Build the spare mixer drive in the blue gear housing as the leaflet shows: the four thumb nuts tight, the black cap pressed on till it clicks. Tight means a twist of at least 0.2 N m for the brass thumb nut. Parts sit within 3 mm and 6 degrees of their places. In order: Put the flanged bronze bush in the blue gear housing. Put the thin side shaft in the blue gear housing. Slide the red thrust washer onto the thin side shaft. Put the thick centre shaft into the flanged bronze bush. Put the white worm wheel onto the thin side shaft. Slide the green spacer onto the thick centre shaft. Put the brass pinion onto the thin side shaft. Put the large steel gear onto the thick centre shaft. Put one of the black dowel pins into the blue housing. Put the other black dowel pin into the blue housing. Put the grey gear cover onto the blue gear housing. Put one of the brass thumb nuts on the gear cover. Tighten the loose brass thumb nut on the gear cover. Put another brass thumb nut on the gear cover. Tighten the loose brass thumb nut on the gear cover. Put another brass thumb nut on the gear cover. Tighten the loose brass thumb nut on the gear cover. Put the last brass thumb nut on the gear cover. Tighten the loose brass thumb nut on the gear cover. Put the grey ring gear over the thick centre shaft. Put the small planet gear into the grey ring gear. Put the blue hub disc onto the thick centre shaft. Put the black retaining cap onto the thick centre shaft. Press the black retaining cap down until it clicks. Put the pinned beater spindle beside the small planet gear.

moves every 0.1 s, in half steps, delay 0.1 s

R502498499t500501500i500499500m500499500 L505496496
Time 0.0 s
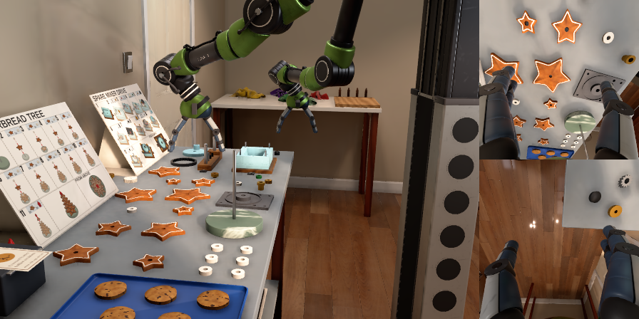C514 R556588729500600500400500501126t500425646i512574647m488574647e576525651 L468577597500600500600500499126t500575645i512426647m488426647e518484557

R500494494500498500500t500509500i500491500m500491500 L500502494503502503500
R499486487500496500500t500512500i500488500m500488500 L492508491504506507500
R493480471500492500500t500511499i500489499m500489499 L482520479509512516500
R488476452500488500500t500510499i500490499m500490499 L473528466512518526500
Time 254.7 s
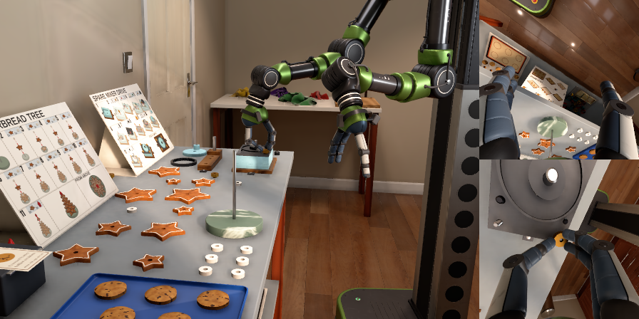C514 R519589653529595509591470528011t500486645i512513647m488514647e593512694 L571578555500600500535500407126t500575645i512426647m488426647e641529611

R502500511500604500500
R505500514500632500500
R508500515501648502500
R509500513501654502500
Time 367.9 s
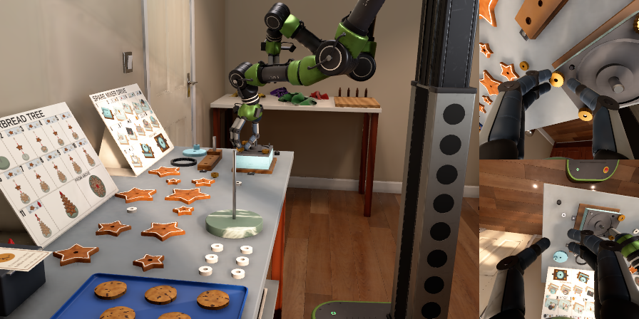C514 R528537715497600501507501400026t500477645i512521646m488521646e606524693 L501589658476595482576530557024t500521646i512480647m488480647e570513608

L497498503500422500500
L495498504501422502500
L496498501501422502500
L496498501501422502500
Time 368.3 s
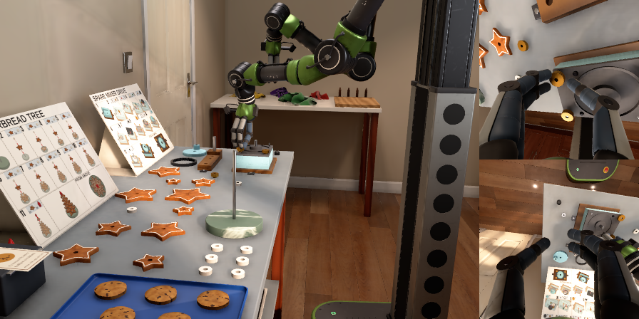C514 R528537715497600501507501400026t500477645i512521646m488521646e606524693 L501589658488595472540530586024t500521646i512480647m488480647e569512609

L496498498501422502500
L496498498501426502500
L496500498500436500500
L496500498500446500500
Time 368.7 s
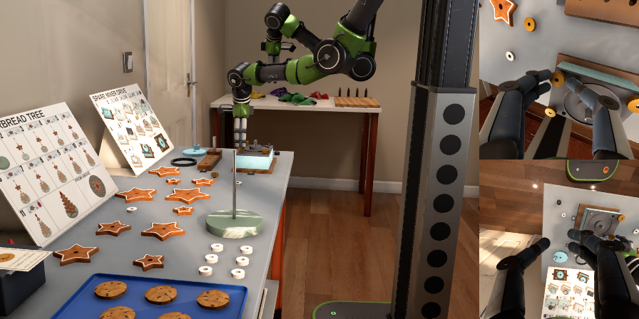C514 R528537715497600501507501400026t500477645i512521646m488521646e606524693 L500589658500595470500530595024t500521646i512480647m488480647e569512609

L499500498500456500500
L499498498501460502500
L499498498501462502500
L499498496501462502500
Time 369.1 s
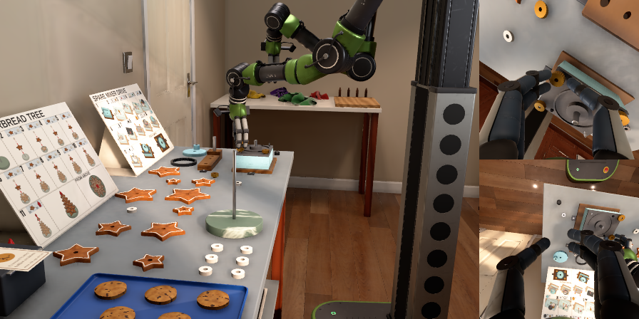C514 R528537715497600501507501400026t500477645i512521646m488521646e606524693 L499589658509595471474530592024t500521646i512480647m488480647e568511609

L499498496500462500500
L499498496500462500500
L500498497500472500500
hold
